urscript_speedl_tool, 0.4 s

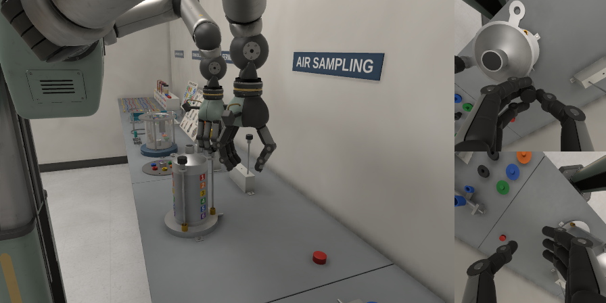R 45 231 612, 1 100 0, -91 1 41, 42, tips 0 -31 145, 23 29 147, 0 29 147, -23 28 146. L -39 276 860, 0 100 0, 36 0 93, 21, tips 0 17 143, 23 -7 142, 0 -21 146, -23 -7 142. Base. Camera 527, 1 32 95, 100 -2 0

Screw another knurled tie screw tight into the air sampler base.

speedl(in_tool([0.000, -0.001, 0.000, 0.00, 0.00, 0.00]), a=5) # right
rq_move(170) # right
set_thumb([0.000, 0.000, 0.000]) # right
set_index([0.000, 0.000, 0.000]) # right
set_middle([0.000, 0.000, 0.000]) # right
set_ring([0.000, 0.000, 0.000]) # right
speedl(in_tool([0.000, 0.000, 0.000, 0.00, 0.01, 2.17]), a=5) # left
rq_move(243) # left
set_thumb([0.000, 0.005, 0.005]) # left
set_index([0.000, 0.000, 0.000]) # left
set_middle([0.000, 0.000, 0.000]) # left
set_ring([0.000, 0.000, 0.000]) # left
set_base([0.000, 0.000, 0.000])
